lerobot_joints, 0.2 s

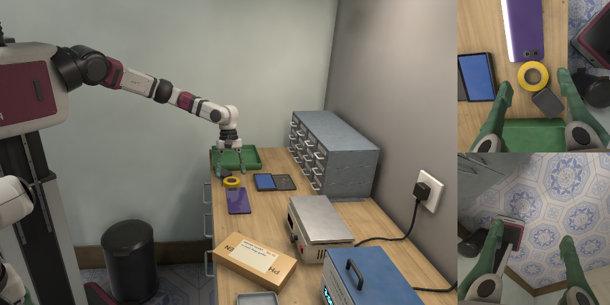R joints 53 7 64 12 -115 14, 561 -212 165, 0 0 -100, 0 -100 0, 100. L joints -10 65 83 79 -67 -49, 317 556 51, 22 -17 -96, -58 -82 1, 80. Torso joints 789. Camera 967 -222 589, -59 69 -41, 76 65 0
{"right_j1.pos": 53.4, "right_j2.pos": 6.8, "right_j3.pos": 64.4, "right_j4.pos": 12.0, "right_j5.pos": -115.2, "right_j6.pos": 13.6, "right_grip.pos": 100, "left_j1.pos": -9.6, "left_j2.pos": 65.3, "left_j3.pos": 82.8, "left_j4.pos": 79.4, "left_j5.pos": -67.1, "left_j6.pos": -48.6, "left_grip.pos": 80, "t1.pos": 788.7}

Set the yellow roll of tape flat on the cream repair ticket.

{"right_j1.pos": 53.3, "right_j2.pos": 6.8, "right_j3.pos": 64.7, "right_j4.pos": 12.0, "right_j5.pos": -115.4, "right_j6.pos": 13.6, "right_grip.pos": 100, "left_j1.pos": -6.9, "left_j2.pos": 59.9, "left_j3.pos": 79.3, "left_j4.pos": 74.3, "left_j5.pos": -67.7, "left_j6.pos": -50.5, "left_grip.pos": 80, "t1.pos": 788.8}
